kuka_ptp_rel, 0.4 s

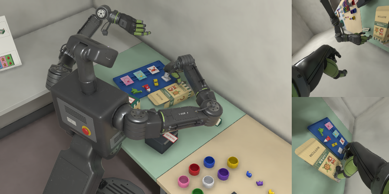R joints 78 36 -74 96 83 -61 -20, 528 -59 146, 18 -3 -98, 28 96 2, 31, tips 16 15 107, 16 79 109, 6 44 74, -10 40 66, -22 39 59. L joints 63 39 -24 100 103 -69 -100, 536 115 380, 80 -51 -32, 53 85 0, 33, tips 15 -14 124, 15 -80 126, 6 -44 74, -10 -41 66, -21 -39 60. Torso joints 363. Base. Camera -682 -844 1396, 57 45 -69, 61 -79 -2

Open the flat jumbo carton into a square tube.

R: PTP_REL {A1 -1.69, A2 -2.34, A3 1.71, A4 -8.03, A5 7.66, A6 -1.69, A7 -5.46}
R: GRIP(31.2)
L: PTP_REL {A1 0.01, A2 -0.02, A3 -0.01, A4 -0.06, A5 0.00, A6 -0.01, A7 -0.04}
L: GRIP(33.1)
